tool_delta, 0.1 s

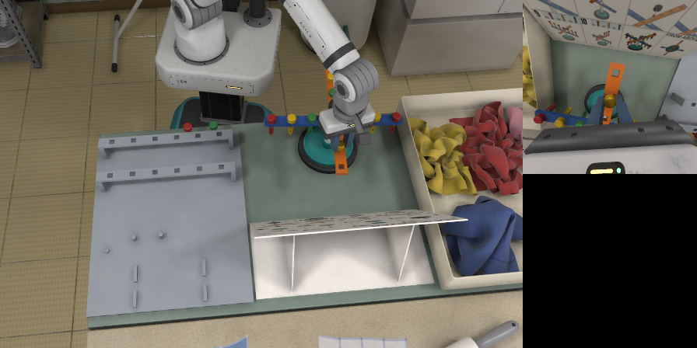R 192 1023 675, 1 100 0, -95 1 -32, 21. Camera 1208, 1 87 50, 100 -1 0

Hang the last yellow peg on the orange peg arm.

R500500505500500500479
